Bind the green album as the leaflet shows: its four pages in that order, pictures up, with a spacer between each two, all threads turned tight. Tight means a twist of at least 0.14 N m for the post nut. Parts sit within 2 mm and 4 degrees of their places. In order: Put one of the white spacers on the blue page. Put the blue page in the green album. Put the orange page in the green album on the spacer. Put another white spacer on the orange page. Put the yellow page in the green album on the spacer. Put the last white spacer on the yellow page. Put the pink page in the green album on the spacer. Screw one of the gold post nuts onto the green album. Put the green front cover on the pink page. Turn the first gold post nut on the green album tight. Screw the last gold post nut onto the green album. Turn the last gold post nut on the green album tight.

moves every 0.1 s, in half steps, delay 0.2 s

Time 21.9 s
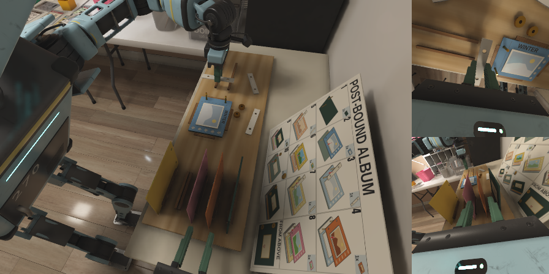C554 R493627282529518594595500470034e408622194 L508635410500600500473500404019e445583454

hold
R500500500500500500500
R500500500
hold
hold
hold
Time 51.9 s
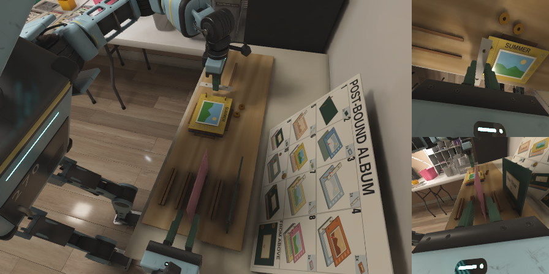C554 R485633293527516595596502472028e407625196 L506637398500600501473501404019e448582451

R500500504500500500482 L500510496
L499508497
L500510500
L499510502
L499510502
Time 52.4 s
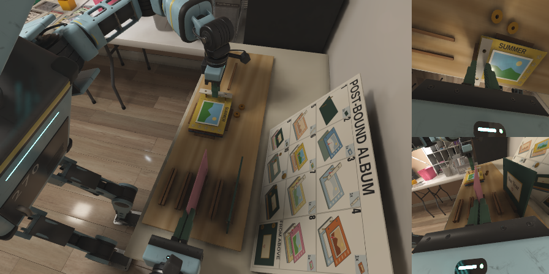C554 R486634295528516595596501472001e408626197 L505640395500600500473500404019e450581450

L500506500
hold
hold
hold
R500484500 L500508500
R500466500 L500514500
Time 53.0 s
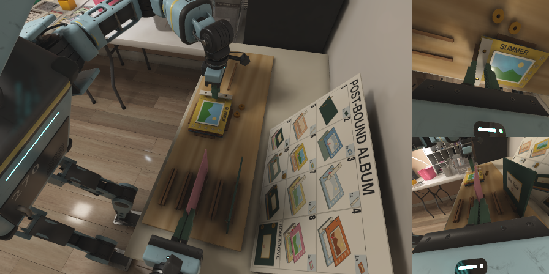C554 R486634295528516595596501472001e408626197 L505642396500600500473500404019e450582450

R500448500 L500516500
R502434501 L500516500
R506416510501502507500
R509408522502504514500e536430495 L500502500500500500510
R512414539502504523500 L500500500500500500504
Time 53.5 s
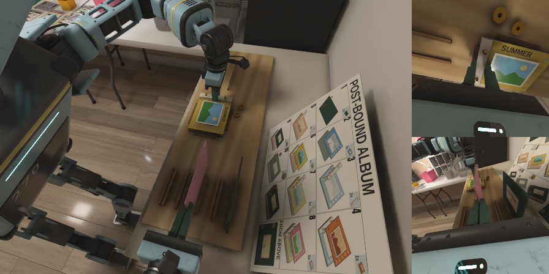C554 R486621296528517595596502472001e410620195 L505645396500600500473500404019e451583450

R514428553501506529500
R515446556502508532500 L500500500
R513466555503508535500 L499498502
R510484554503508535500 L499486502
R511494552503508535500 L501474503
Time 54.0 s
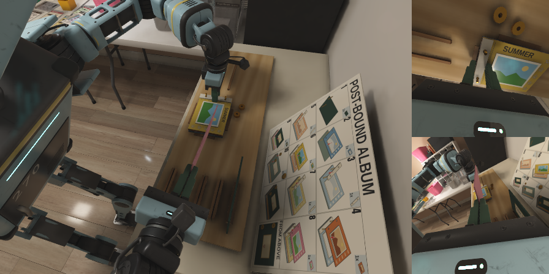C554 R489602308527522594591526467001e422601198 L505645396500600500473500404023e451583450

R509500551503508535500 L505464518
R506506552502508537500 L508460535
R506508552502508537500 L511468552497502501500
R506508552503508535500 L514480560
R509506551501508534500 L512490550500502500500
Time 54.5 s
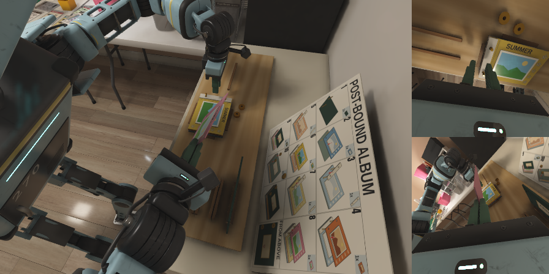C554 R491602322525530592575555463001e432589206 L506637401500600500473500404023e449582451

R506506552501508534500 L507494532500502500513
R507508550503508535500 L503496517
R506508552503508535500
R506508552503508535500
R506508552503508535500
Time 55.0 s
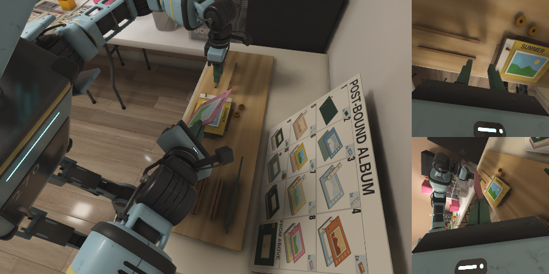C554 R492604336520536591550577459001e440580218 L508635411499600499471499404036e444583454

R507512550503508535500
R507518550503508535500e521490552
R507526550503508535500
R509532551501508534500
R510544549501506534500
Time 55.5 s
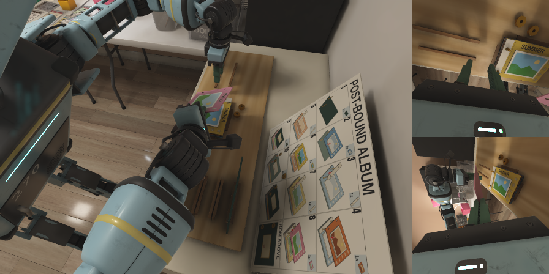C554 R494607350514540591519589458001e447577232 L508635411500600499471499404036e444583454

R512548545502506532500
R510544536503506526500
R507532523503504517500
R502516510501502507500
hold
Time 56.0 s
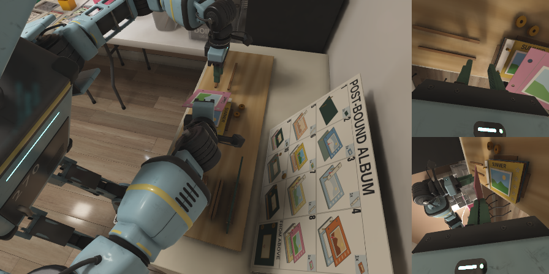C554 R496619362507542591491591459001e452583246 L508635411500600499471499404036e444583454

hold
R500500500
hold
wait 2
R506508512
R511516523
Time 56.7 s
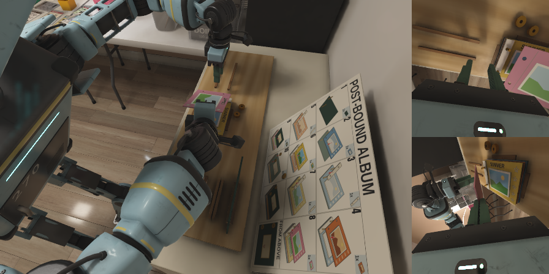C554 R496620363507542591489591459001e452584248 L508635411500600499471499404036e444583454

R510522525
R507522517500502500500
R505518509
R501512503
R500508500
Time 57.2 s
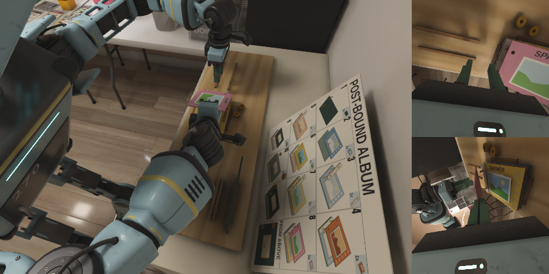C554 R498625368507542591489591459001e453588253 L508635411500600499471499404036e444583454

R500508500
R500510500
R500510500
R501510498
R501510498
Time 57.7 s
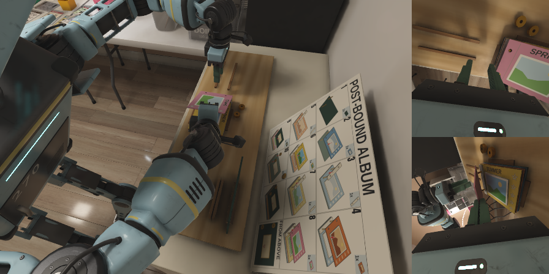C554 R498627368507541591489591459001e453590254 L508635411500600499471499404036e444583454

hold
R500504500
hold
hold
hold
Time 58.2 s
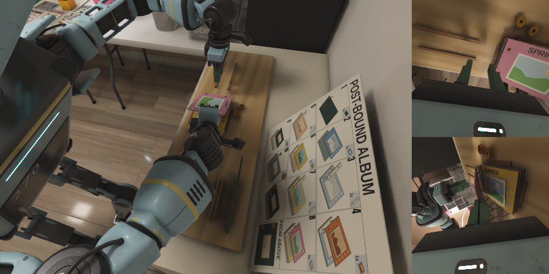C554 R498629368507541591489591460001e453591254 L508635411500600499471499404036e444583454

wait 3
R501500498500500500510
R501500498500500500508
hold
hold
R499498502497500501518
R500496504492500503500
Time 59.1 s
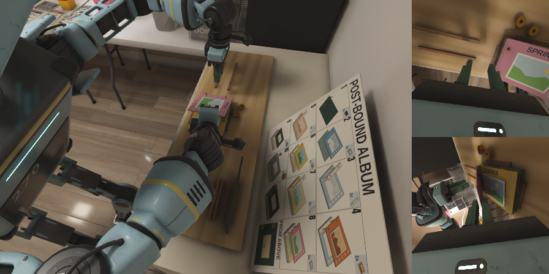C554 R498629368507541591489591460009e453592253 L508635410500600499471499404036e444583454

R500494504488500503533
R502496505485500504500
R502502505484500506523
R502504505484500506500
R501504507484500506522 L503500499
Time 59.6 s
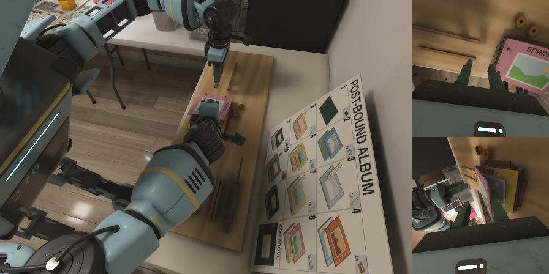C554 R498628369506549587487587452046e453585257 L508635411500600499471499404036e444583454

R503506508484500506500 L514500493
R502506510485500504500 L526500488e522486482
R504504506490500502500e499498520 L520500492e515488487
Re502516501 Le504496497
R500502500e503526493
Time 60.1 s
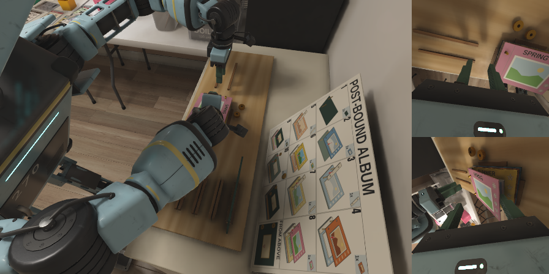C554 R499630371503562579483578440082e452579266 L511635409499600499471499404036e447582452

Re501522489
R500504500497500501518e502524496 L509502495503500499495
R502504505492500503500e500514513 L537500482
R503508508489500504500 L565500467500500500494
R502514501 L568502446500498500500
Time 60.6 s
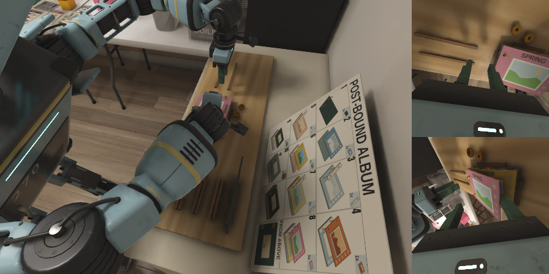C554 R499630371503563577483577438087e453584265 L513635409500600500471500404034e448581451

R498518490497500501500 L554504428
R495516482 L523504416
R493506481500500500493 L493508408501500498500e531490457
R493486486 L479516414e522494468
R494462484501500498478 L480522431e517498475
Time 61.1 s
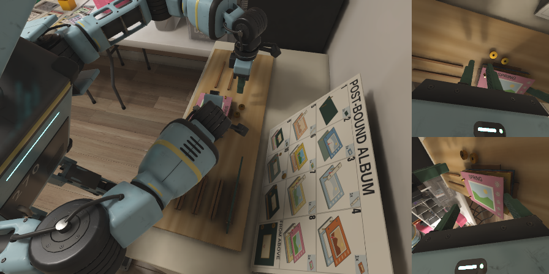C554 R499634370502567574482573434100e453585267 L526635393499600500472500404028e463579437

R491440472500500496500 L486528460
R486426456501496489486 L494526484
R479430432501492480500 L499516497
R474442416501490474487 L500506500
R473448409503488470500
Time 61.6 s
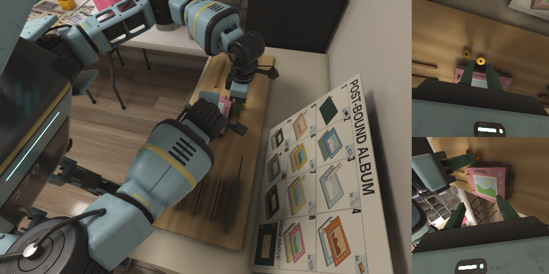C554 R497622363504567574485574435065e452577257 L523641378500600501472501404028e467579431

R473452407502488468490
R476456406503486466500
R481462409503486466494
R490472411503486466500
R499480415501486465497
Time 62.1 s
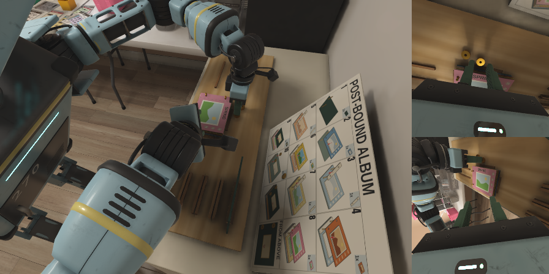C554 R491608338515561577514576437042e443568229 L523642378500600500472500404028e467580431

R506488418501486465500
R509494420503486466500
R516500421503486466500
R518504425503486466500
R522506426503488466500
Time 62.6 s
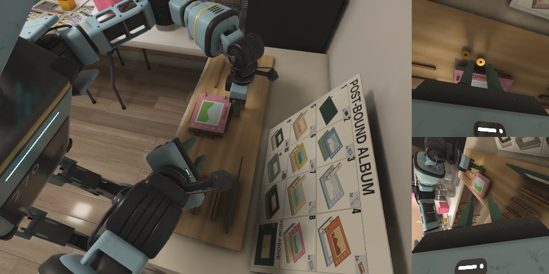C554 R491602315525552582546568443033e432576208 L523642378500600500472500404028e467580431

R522508426504488464500
R521508428504486464500
R521508428502486463500
R523508429502486463500
R520512434504486464500
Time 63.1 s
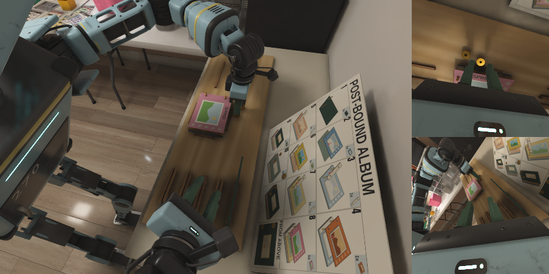C554 R497604295530540587572550452033e422593197 L523642378500600500472500404028e467580431

R519524442504486464500
R516540452504486464500
R513562473503488466500
R509582491503488466500
R506590505502488468500e498566523
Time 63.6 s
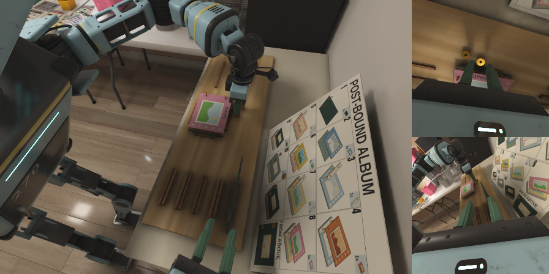C554 R503609278530526592590524463033e417608195 L523642378500600500472500404028e467580431

R507584514501492474500
R506564520501494485500
R506538520
R505516513
hold
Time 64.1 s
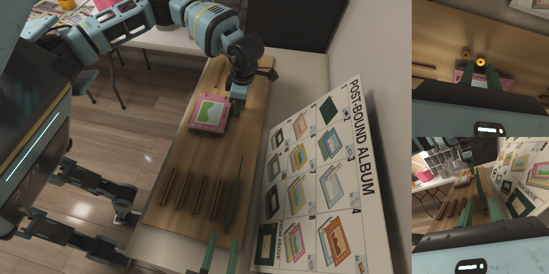C554 R505631279528517595596502471033e417624201 L523642378500600500472500404028e467580431

hold
hold
hold
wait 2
R503500508501500498496 L498510499
R507502519501500498495 L498520499
